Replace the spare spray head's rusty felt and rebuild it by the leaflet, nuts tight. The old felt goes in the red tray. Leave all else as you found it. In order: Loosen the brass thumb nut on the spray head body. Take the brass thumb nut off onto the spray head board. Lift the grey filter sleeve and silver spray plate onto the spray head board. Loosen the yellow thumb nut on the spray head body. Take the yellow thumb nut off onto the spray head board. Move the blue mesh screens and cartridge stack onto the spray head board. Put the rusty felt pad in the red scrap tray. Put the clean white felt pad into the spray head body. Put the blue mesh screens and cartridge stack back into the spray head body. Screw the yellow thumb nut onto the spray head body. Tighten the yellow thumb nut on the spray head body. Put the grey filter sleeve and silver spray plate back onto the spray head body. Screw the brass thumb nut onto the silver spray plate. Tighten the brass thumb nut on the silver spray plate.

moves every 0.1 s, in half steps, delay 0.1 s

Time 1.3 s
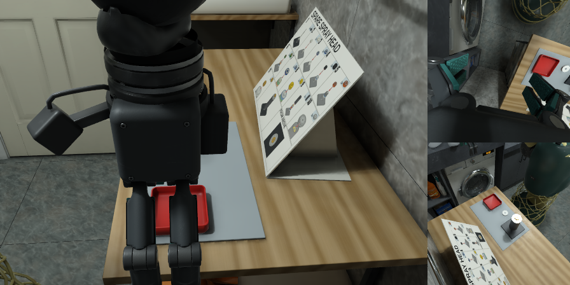C536 R495566302500600499491501600112e384475335

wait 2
R501504504499498503500
R502512510499492506500e508500487
R504518519499488506500e513498476
R505524525498484508500e517498471
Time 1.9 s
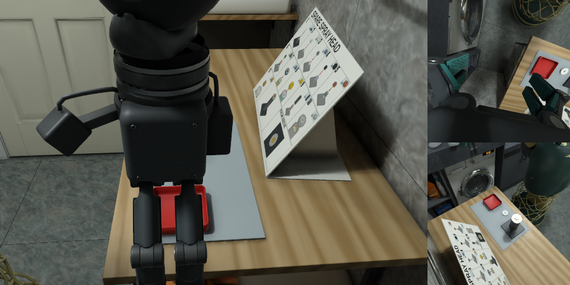C536 R495568304497600499487501599112e385475334

R504526531498478511500e525498466
R507530539499474513500e529498458
R506532544499470513500e533500450
R507530549499466513500e538502442
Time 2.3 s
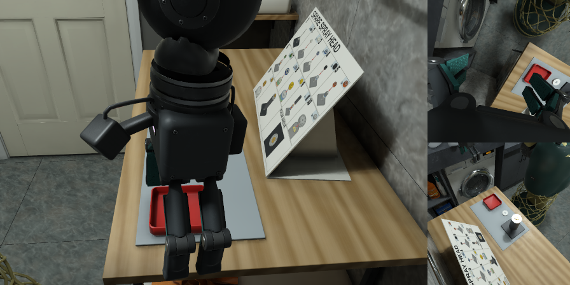C536 R496574311489599496470501596112e389474327

R508526553499462513500e540506435
R507522556501460512500e541508433
R509518559501460509500e543510429
R509510562502458506500e542512424
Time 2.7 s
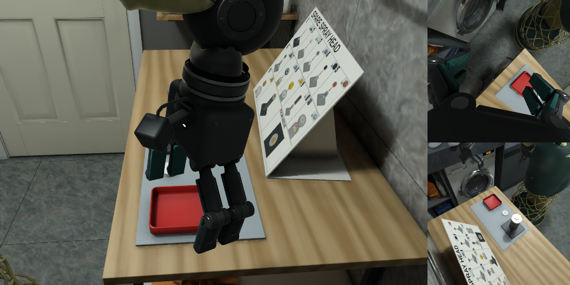C536 R498580323482598491444497583112e398475314

R505506567505458504500e544516423
R500502570506458501500e541520423
R495498569506462498500e539522429
R489496571508464497500e538524432
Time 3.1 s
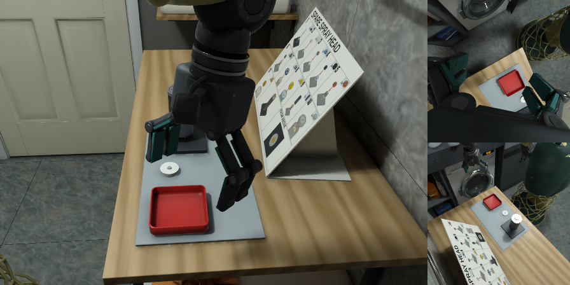C536 R499581338483598487421494561112e407479299

R483492570510468498500e536524436
R479486568509470496500e534524440
R479482561511474495500e529524443
R480478555513476494500e527526447
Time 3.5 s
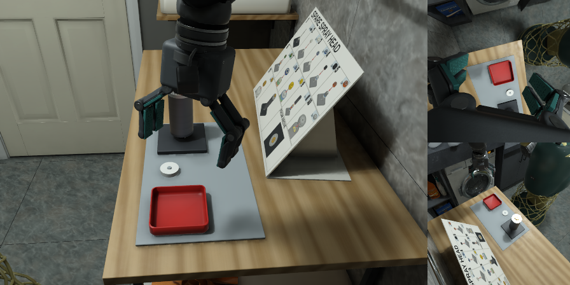C536 R496579353489599489408494539112e414484285

R481474547512478492500e523524452
R483472539510482493500e519522457
R486474532510484493500e518520463
R488476525508488494500e514518468
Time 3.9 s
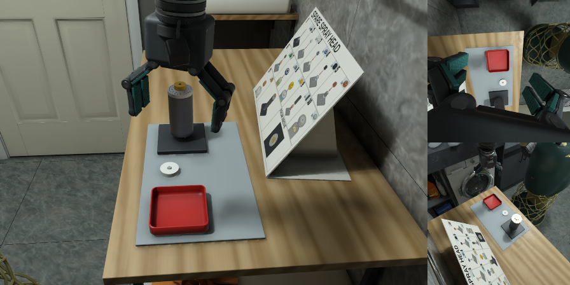C536 R492573363496600496403497524112e419488275

R489480520507490495500e512516475
R493484515504492495500e507512483
R497490509503496498500e504506488
R498496504e503502493
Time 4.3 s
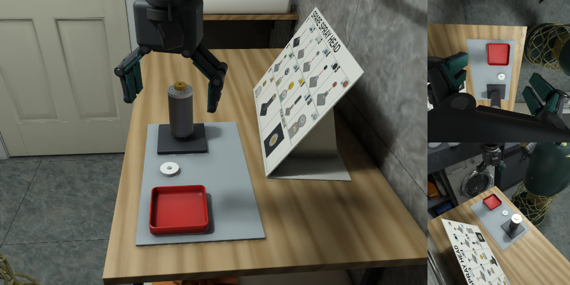C536 R490569367500600499401500517112e421492270

hold
hold
hold
Re504504495
Re520518484
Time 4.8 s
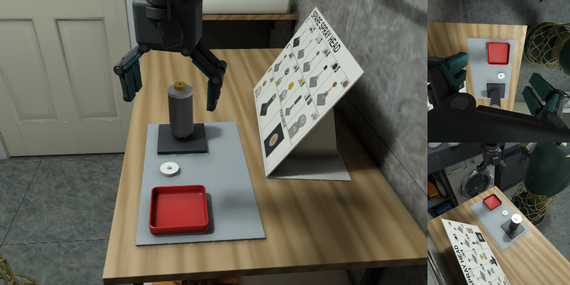C536 R490569367500600500401500517112e422492269

Re534532472
Re539540468
Re538542471
Re539542473
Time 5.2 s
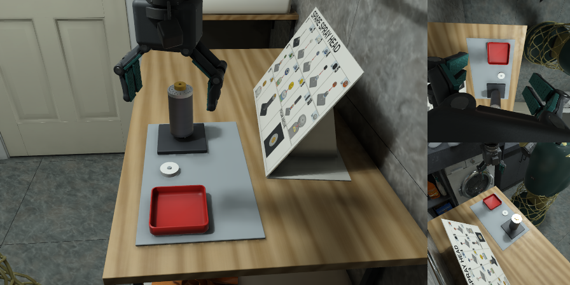C536 R490569367500600500401500517112e428498265

R500500500e539542475
R502500499500500500500e537544477
Re538546478
Re538546481
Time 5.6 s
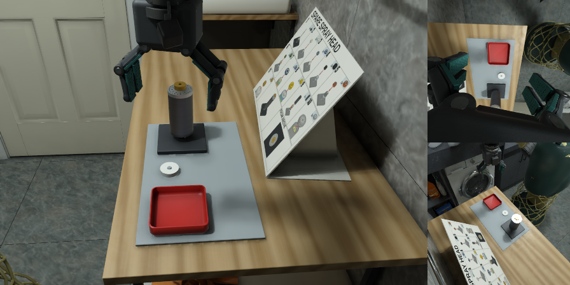C536 R490569367500600500401500517112e436507259

Re537546484
R497500499500500500460e537548487
R498504518500520500460e527524508
R497510548500554500460e510486542
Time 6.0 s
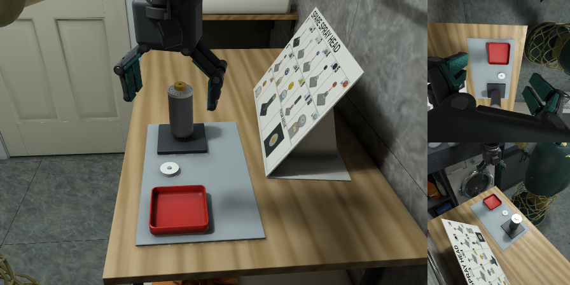C536 R490569367500600500401500517112e444517255

R494512575498580501460e496458571
R490512587498592501466e489448586
R492514591501600502500e485446593
R492516591503600501500e478448595
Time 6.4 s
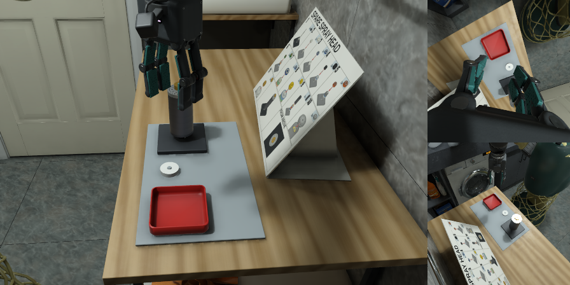C536 R489571381500600499424500565048e445510269

R493516592502600499500e473450601
R492514593500602500500e469452607
R492514591500602500500e466458609
R492516591502602499500e460462611
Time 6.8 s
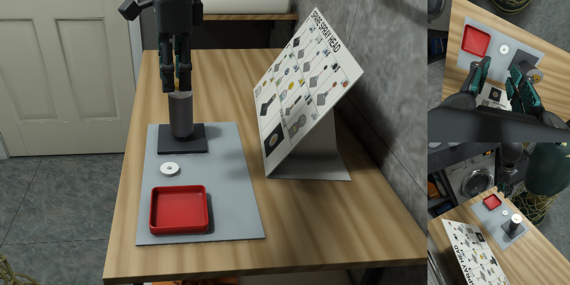C536 R488575400499600499490501599041e439500292

R491516589502598499500e459468609
R493514588502596499500e457474610
R495512577500586500500e471488591
R496510564500572500500e480496572
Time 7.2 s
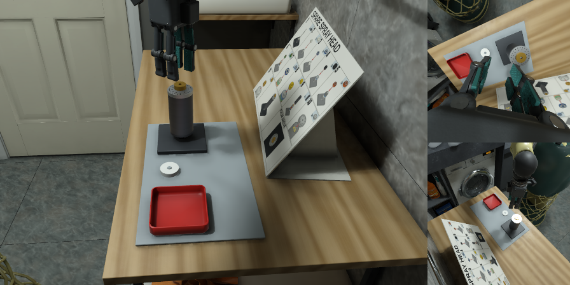C536 R486578420500600499561501579041e431493316

R498508546503554501500e480498555
R497506531502536499500e482496537
R497502517502520499500
R499500506
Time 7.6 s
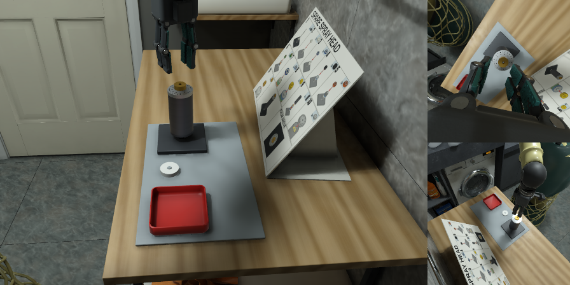C536 R486580430500600499588500547042e427492330

hold
R500500500500500500500
hold
R503512505
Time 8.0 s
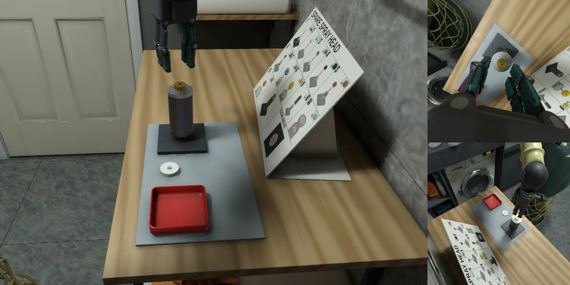C536 R486580431500600500590500544041e427492330

R508528509
R510544510
R506552505
R501548502e515512504
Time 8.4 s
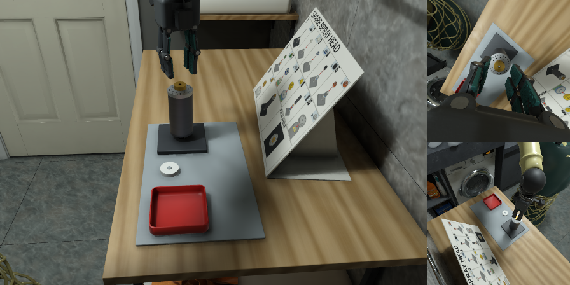C536 R487586433500600500590500544041e428494333

R499538498e513510501
R500524500e506506501
hold
hold
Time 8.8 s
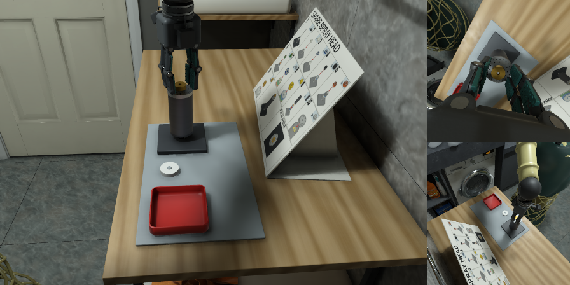C536 R487594433500600500590500544042e431496334

R500500500
R500500500500500500474
hold
hold
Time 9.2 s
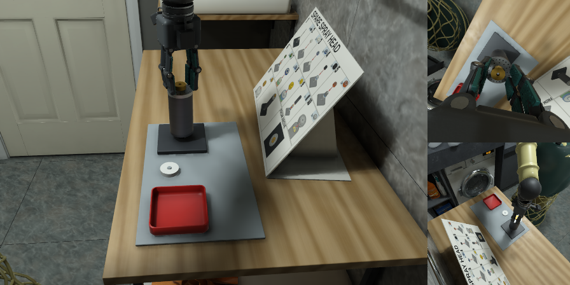C536 R487595433500600500590500544035e431496334

hold
hold
R500500500500472500500
R502500499502428499500e540524467
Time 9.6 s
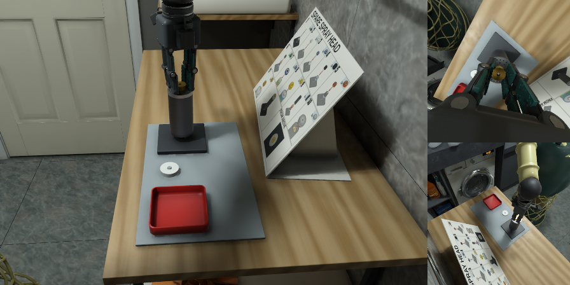C536 R487595433500600500589500546024e431496334

R502498499502400499500e559536455
R502498499502392499500
R502498499502390499500e559544459
R502498499502390499500
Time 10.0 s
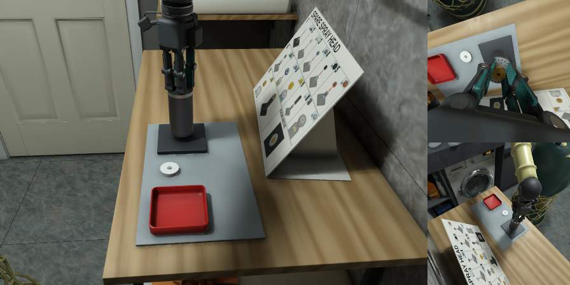C536 R487595433500600499534500594024e441503327

R503498498502390499500e555548467
R503498498502390499500
R503498498502390499500e549552473
R503498498502390499500
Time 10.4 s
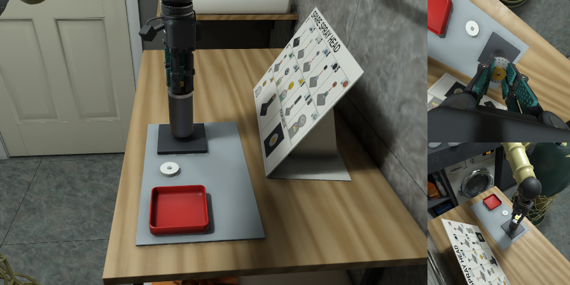C536 R487595433500600500454501589024e452512320

R503498498500390500500e544552479
R503498498500390500500
R503498498500392500500e536550485
R503498498502392499500
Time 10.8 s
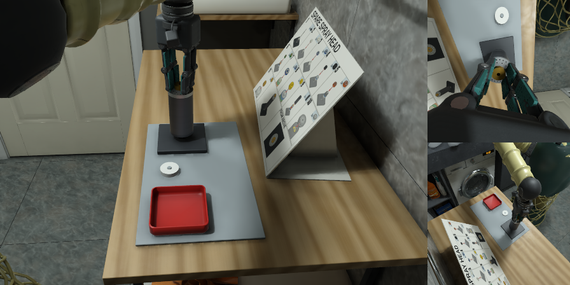C536 R487595433500600500403500526024e461523316

R503498498502392499500e531548488
R503498498500392500500
R503498498500390500500e527546493
R502498496500390500500
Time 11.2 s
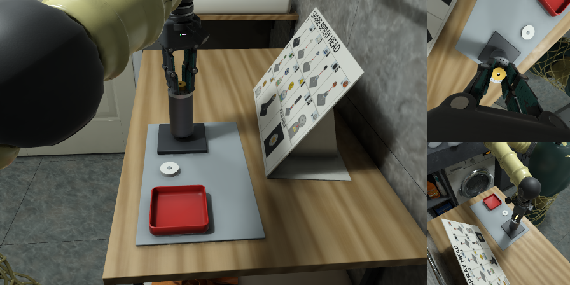C536 R487595433500600500415500447024e467533314

R502498496500392500500e522542497
R502498496501394497500e522544497
R503498498501396497500
R502498496500396500500e516536499
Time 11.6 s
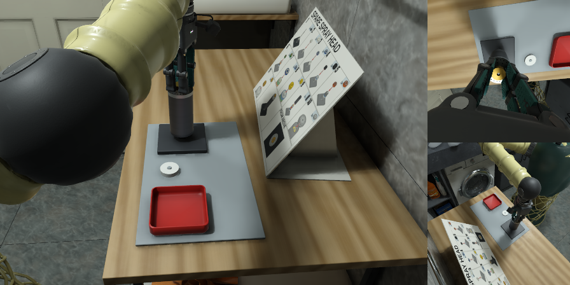C536 R487595433500600500479500402024e472543313

R502498496500396500500
R504498495500396500500e514536500
R502498496501404497500
R503498498501428497500e508522502
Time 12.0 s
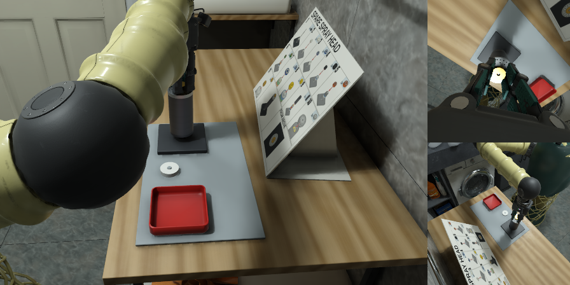C536 R487594433499600500554500416024e476550314

R503500498500454500500
R505498497500478500500
hold
hold
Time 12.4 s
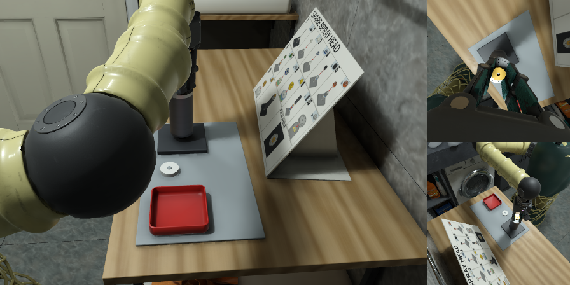C536 R487594433500600500576500435024e477553314

R502500496499502498514
hold
hold
hold
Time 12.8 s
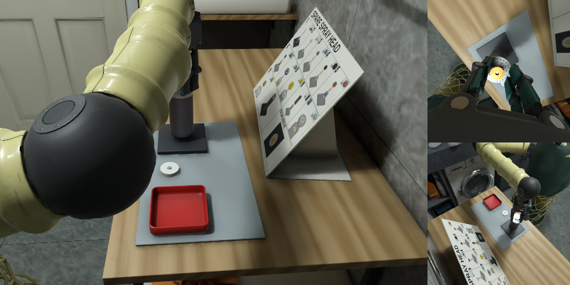C536 R487594433500600500576500435039e477553314

R498500501500502500500
R498500501500536500500e497492499
R498500501500578500500
R498498501501598502500e489470498
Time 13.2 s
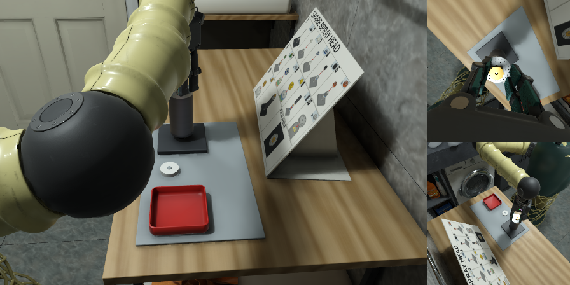C536 R487595433500600500562500421038e477552313

R498498501501604502500e489472498
R500500500499604503500
R498500501498604501500e484464501
R497498502500604500500
